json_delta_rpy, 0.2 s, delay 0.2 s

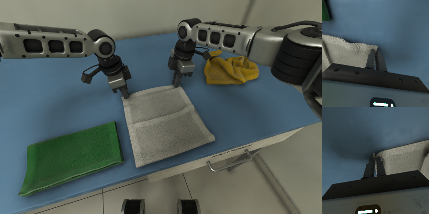R 563 -60 818, -4 13 -99, -95 -31 0, 8. L 499 136 818, 4 -13 -99, 95 31 0, 6. Base. Head 0 52. Camera 114 0 1228, 62 0 -79, 0 -100 0

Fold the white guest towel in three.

{"right": {"position": {"x": -1.2, "y": 0.4, "z": 0.8}, "grip": 0.07}, "left": {"position": {"x": -0.2, "y": -0.4, "z": 0.1}, "rotation": {"roll": 0.0, "pitch": -0.2, "yaw": 0.0}, "grip": 0.00}}
